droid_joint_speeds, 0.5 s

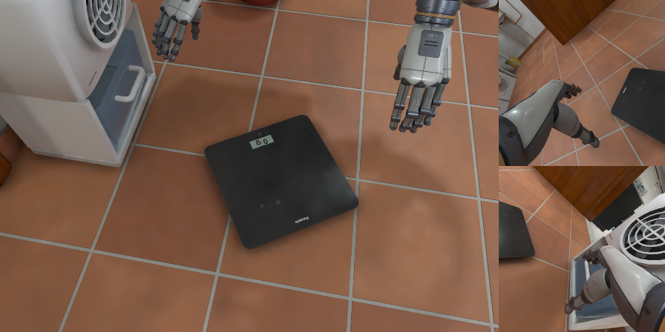R joints -50 -1 41 111 73 -26 -58, 185 -399 216, 24 -16 -96, 93 -24 28, 96, tips 15 -12 123, 21 106 124, 4 106 125, -13 107 122, -28 104 102. L joints 6 13 -35 130 -7 -97 35, 369 69 339, 0 0 -100, -100 0 0, 96, tips 15 12 123, 21 -106 124, 4 -106 125, -13 -107 122, -28 -104 102. Torso joints 59. Camera 893 -107 920, -50 -9 -86, -18 98 0

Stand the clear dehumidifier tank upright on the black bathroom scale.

[0.04, 0.16, -0.51, -0.27, 0.34, 1.04, -0.19, 0.00, 0.000, 0.000, 0.000, 0.000, 0.000, 0.000, 0.000, 0.000, 0.000, 0.000, 0.000, 0.000, 0.000, 0.000, 0.000, 0.00, 0.00, 0.01, 0.00, 0.01, 0.00, -0.01, 0.00, 0.000, 0.000, 0.000, 0.000, 0.000, 0.000, 0.000, 0.000, 0.000, 0.000, 0.000, 0.000, 0.000, 0.000, 0.000, 0.000]
